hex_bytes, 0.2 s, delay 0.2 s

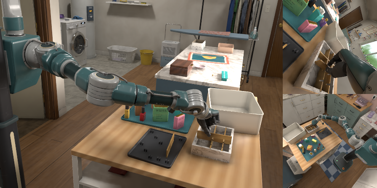R 301 540 960, 37 93 -3, 41 -13 90, 0, tips 16 40 124, 17 54 125, 6 45 63, -10 43 55, -22 42 51. Base. Camera 618, 2 37 93, 100 -4 0

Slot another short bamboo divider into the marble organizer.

8087FD8077F77E87FEFFF800800800800800800800800800800800800800800800800800800
